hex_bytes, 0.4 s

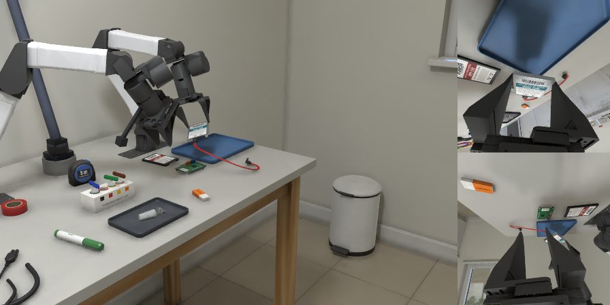R -183 413 1274, 38 79 48, -85 10 52, 40. L -104 437 1562, 27 93 -27, 95 -30 -7, 69. Camera 547, 0 33 94, 100 0 0

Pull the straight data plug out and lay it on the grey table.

5807D1A3474C6C649576080D7D37FD84D80189936E
